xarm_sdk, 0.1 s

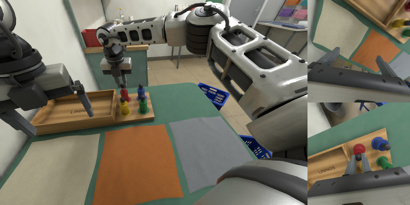R 581 -122 113, 12 -6 -99, -42 -91 0, 17. L 370 70 195, 0 0 -100, 0 -100 0, 110. Base. Head -28 42. Camera 114 -39 409, 66 -35 -67, -47 -88 0
right.set_servo_cartesian([580.7, -122.0, 112.6, 179.9, -7.5, -24.7])
right.set_gripper_position(132)
left.set_servo_cartesian([370.0, 69.8, 195.0, 180.0, -0.1, -0.1])
left.set_gripper_position(850)
base.move(0.0, 0.0, 0.0)
head.move(-27.9, 42.1)

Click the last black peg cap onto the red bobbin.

right.set_servo_cartesian([580.8, -122.1, 109.2, 179.9, -7.6, -24.6])
right.set_gripper_position(0)
head.move(-27.8, 42.2)
